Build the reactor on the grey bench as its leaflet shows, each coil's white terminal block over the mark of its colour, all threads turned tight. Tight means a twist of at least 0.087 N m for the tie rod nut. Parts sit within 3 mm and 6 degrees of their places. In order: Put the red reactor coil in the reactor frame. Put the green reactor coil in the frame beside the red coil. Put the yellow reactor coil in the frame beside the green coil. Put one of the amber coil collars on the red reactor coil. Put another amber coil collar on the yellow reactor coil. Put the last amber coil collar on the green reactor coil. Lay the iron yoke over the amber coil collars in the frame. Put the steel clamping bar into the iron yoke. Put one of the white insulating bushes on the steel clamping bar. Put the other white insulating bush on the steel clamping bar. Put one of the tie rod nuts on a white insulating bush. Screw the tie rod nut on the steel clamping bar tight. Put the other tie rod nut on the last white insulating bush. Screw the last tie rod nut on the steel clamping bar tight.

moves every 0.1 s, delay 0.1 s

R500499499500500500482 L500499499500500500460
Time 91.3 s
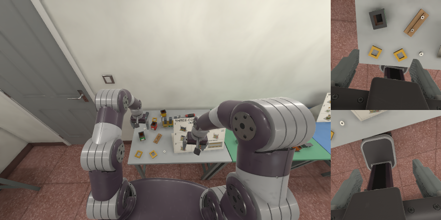C545 R543654325500600500600500493094e548542283 L457672372500600500600500494094e458565323

R501496502500498500500 L490499498500500500460
R502491508500495500500 L475500495500501500460
R502487512500494500500 L460501492500502500500
R502486513500493500500 L449502491500503500460
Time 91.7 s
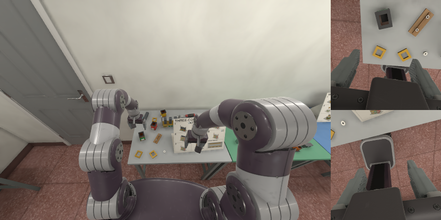C545 R543652327500600500600500497076e548542283 L451672371500600500600500493077e455565323

R502489509501494500500 L443502490500503500489
R501495503 L442501490500503501500
L442501489500503501500
L443501489500503501500
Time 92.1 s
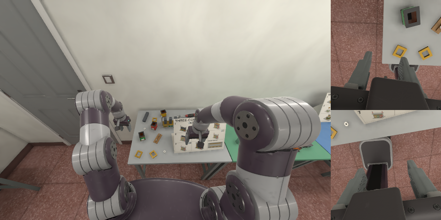C545 R544649330500600500600500504076e549541282 L428673367501600500599499488050e443565321

L447501490500503501500
L455501492
L469500495500501501500
L486499497
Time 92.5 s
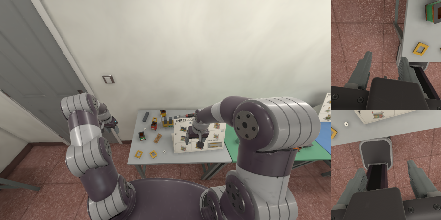C545 R544649330500600500600500504076e549541282 L407674364501600500599499485050e431568319

hold
hold
hold
hold
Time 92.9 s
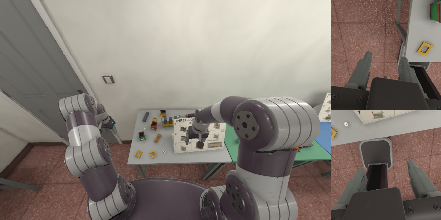C545 R544649330500600500600500504076e549541282 L405674363501600500599499485050e429568319

hold
R501499498 L502498499
hold
hold
hold
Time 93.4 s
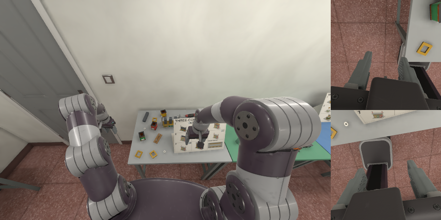C545 R544649330500600500600500504076e549541282 L405673363500600500599500485050e429568319

hold
B503500501
B511500502
B523501504
B534502506
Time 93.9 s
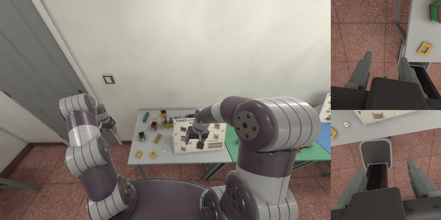C545 R544648331500600501600500504076e549541284 L406673364500600500599500485050e429568320

R501501505499500500500 B544502507
B553503509
B558503510
B563503511
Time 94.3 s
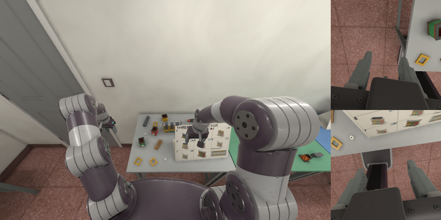C545 R544648331500600500600500504076e549541287 L405673364500600500599500485050e429568323

B563503511
B565504511
B561503510
B555503509
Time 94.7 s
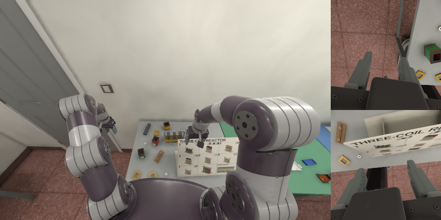C545 R544649330500600500600500504076e549541283 L405673364500600500599500485050e429568319

B549503509
B540502507
B529501505
B517501503
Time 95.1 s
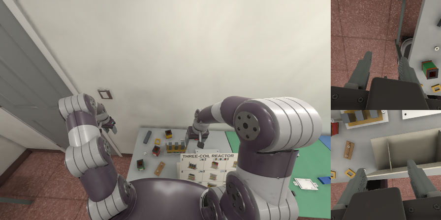C546 R544649329500600500600500504076e549541281 L406674362500600499599500485050e429568318

hold
hold
hold
hold
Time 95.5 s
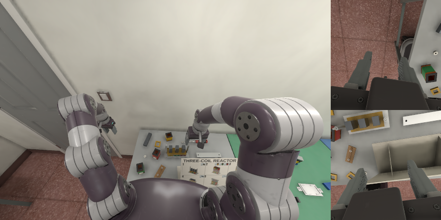C545 R544648330500600500600500504076e549541282 L405673363500600500599500485050e429568318

hold
hold
hold
hold
